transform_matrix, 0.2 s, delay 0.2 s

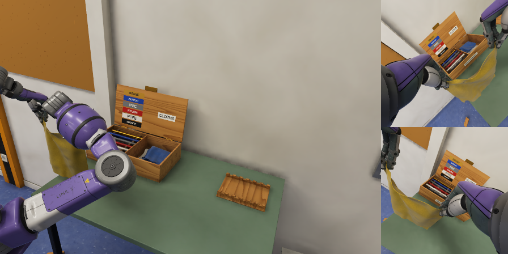R 487 -73 272, 6 16 -99, 99 11 8, 0, tips 14 39 126, 22 51 126, 4 49 126, -13 47 122. L 491 116 299, 7 -2 -100, -96 27 -7, 0, tips 14 -42 126, 21 -52 126, 3 -49 126, -13 -48 122. Base. Camera -154 -777 787, 83 33 -46, 40 -91 6
right matrix: -0.120 0.991 0.063 0.487 0.982 0.109 0.155 -0.073 0.147 0.080 -0.986 0.272; gripper: 0.000; thumb: 0.014 0.039 0.126; index: 0.022 0.051 0.126; middle: 0.004 0.049 0.126; ring: -0.013 0.047 0.122
left matrix: -0.268 -0.961 0.071 0.491 -0.963 0.267 -0.022 0.116 0.003 -0.074 -0.997 0.299; gripper: 0.000; thumb: 0.014 -0.042 0.126; index: 0.021 -0.052 0.126; middle: 0.003 -0.049 0.126; ring: -0.013 -0.048 0.122
base: 0.000 0.000 0.000

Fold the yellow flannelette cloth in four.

right matrix: -0.105 0.992 0.070 0.486 0.992 0.099 0.078 -0.073 0.071 0.078 -0.994 0.280; thumb: 0.016 0.057 0.120; index: 0.020 0.041 0.122; middle: 0.004 0.043 0.124
left matrix: -0.175 -0.982 0.073 0.487 -0.985 0.174 -0.016 0.125 0.003 -0.075 -0.997 0.294; thumb: 0.017 -0.059 0.120; index: 0.020 -0.041 0.121; middle: 0.004 -0.044 0.123
